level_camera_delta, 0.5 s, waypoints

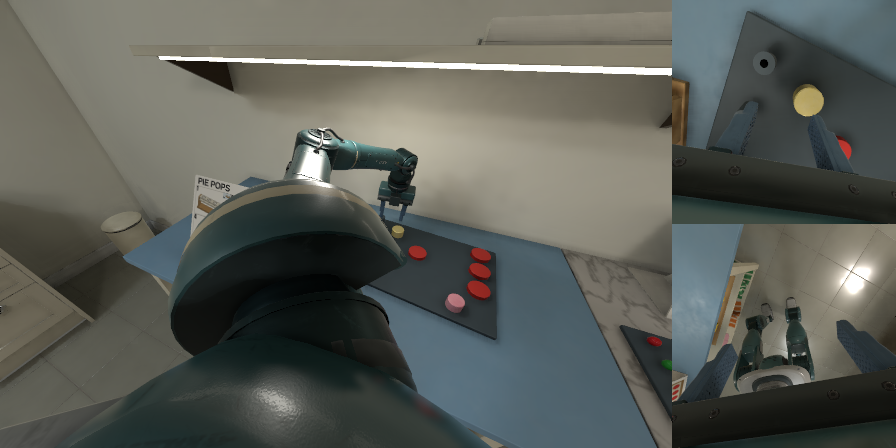R 321 167 -137, 0 100 0, 25 0 -97, 110. L 195 468 636, 1 99 10, 95 3 -30, 57. Base. Head 75 39. Camera 570, 0 62 78, 100 0 0

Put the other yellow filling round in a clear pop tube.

R500500500 L534523495500508499500 B500500500 E499500
